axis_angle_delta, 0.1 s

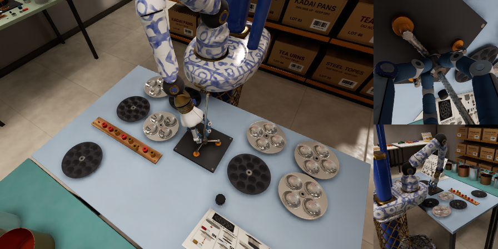R 406 157 839, 1 49 -87, 2 87 49, 17, tips 0 -14 143, 17 4 145, -18 -5 143. Base. Camera 783 339 1515, -48 -33 -82, -53 85 -3

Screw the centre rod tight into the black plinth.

position: 0.2 0.5 0.0; rotation: 0.71 0.28 -0.64 0.8; gripper: 2.2; thumb: 0.0 -0.3 0.0; index: 0.0 0.0 -0.1; middle: -0.4 0.9 0.4
base: 0.0 0.0 0.0
